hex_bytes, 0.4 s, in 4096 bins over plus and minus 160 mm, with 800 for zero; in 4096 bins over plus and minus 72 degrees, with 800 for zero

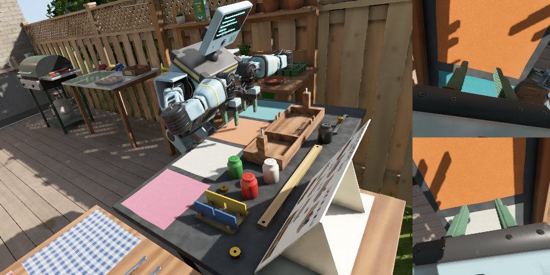R 32 531 1123, 1 100 -1, 78 -1 -62, 50. L 142 535 1258, -1 100 0, -79 -1 61, 50. Base. Camera 1425, -8 47 88, 99 17 0

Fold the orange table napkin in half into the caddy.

85C771A3E8008008008B979E889A4E8018008068B9800800800
